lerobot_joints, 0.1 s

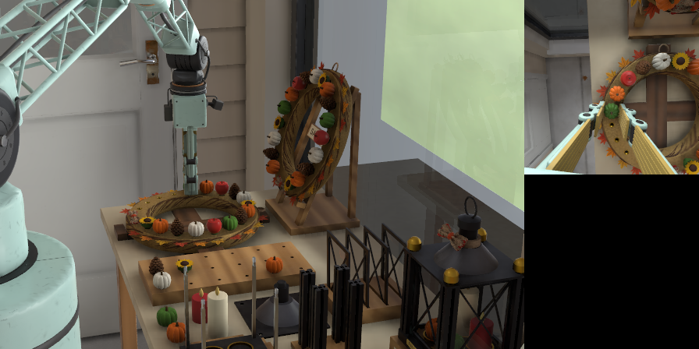R joints 30 73 54 0 53 -110, 922 -524 66, 0 0 -100, -98 18 0, 34. Torso joints 283. Base. Camera -1123 -54 858, 89 -29 -35, -31 -95 1
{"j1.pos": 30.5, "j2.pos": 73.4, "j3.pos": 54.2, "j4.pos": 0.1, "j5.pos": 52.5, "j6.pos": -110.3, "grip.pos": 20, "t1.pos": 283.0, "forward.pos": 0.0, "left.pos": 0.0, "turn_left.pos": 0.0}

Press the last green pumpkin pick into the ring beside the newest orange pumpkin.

{"j1.pos": 30.4, "j2.pos": 74.4, "j3.pos": 53.3, "j4.pos": -0.1, "j5.pos": 52.7, "j6.pos": -110.2, "grip.pos": 0, "t1.pos": 282.3, "forward.pos": 0.1, "left.pos": 0.0, "turn_left.pos": 0.0}
